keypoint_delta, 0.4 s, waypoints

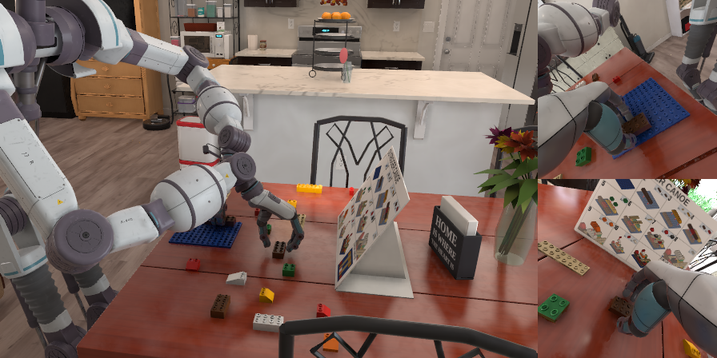R 34 642 1142, 0 100 0, 99 0 -16, 46, tips 22 25 153, 34 91 154, 9 90 155. L -151 640 1302, 0 100 0, 18 0 98, 26, tips 21 -34 153, 34 -81 154, 9 -80 154. Base. Camera 1452, 0 36 93, 100 -1 0

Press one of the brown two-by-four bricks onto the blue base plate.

R501508500530500495466500505t500515500i500488500m500489500 L502506497498499486503499516t502480495i498511497m499510496 B500500500
